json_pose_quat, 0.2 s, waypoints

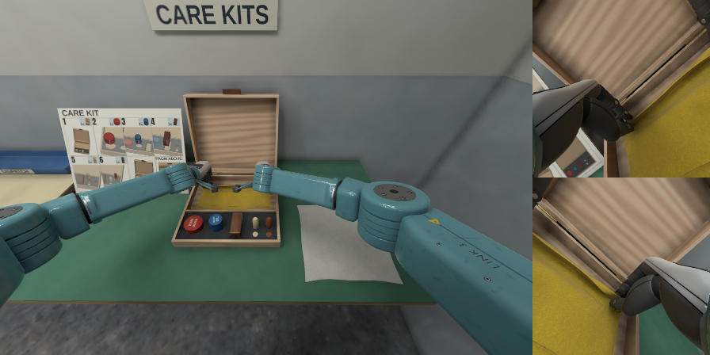R 682 13 831, 26 -1 -97, 97 0 26, 0, tips 16 34 124, 18 47 124, 6 44 124. L 683 213 832, 26 0 -97, -97 1 -26, 0, tips 16 -29 123, 23 -42 123, 5 -41 122. Base. Head 0 43. Camera 164 0 1335, 74 0 -68, 0 -100 0
{"right": {"position": [0.682, 0.013, 0.831], "rotation": [0.093, 0.702, 0.700, 0.089], "gripper": 0.000, "thumb": [0.016, 0.034, 0.124], "index": [0.018, 0.047, 0.124], "middle": [0.006, 0.044, 0.124]}, "left": {"position": [0.683, 0.213, 0.832], "rotation": [0.093, -0.699, 0.703, -0.090], "gripper": 0.000, "thumb": [0.016, -0.029, 0.123], "index": [0.023, -0.042, 0.123], "middle": [0.005, -0.041, 0.122]}, "base": [0.000, 0.000, 0.000], "head": [-0.002, 0.744]}

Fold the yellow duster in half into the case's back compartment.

{"right": {"position": [0.682, 0.012, 0.831], "rotation": [0.093, 0.703, 0.700, 0.090], "thumb": [0.017, 0.051, 0.118], "index": [0.021, 0.038, 0.120], "middle": [0.005, 0.042, 0.121]}, "left": {"thumb": [0.017, -0.044, 0.119], "index": [0.022, -0.041, 0.123], "middle": [0.005, -0.042, 0.121]}, "head": [-0.003, 0.743]}
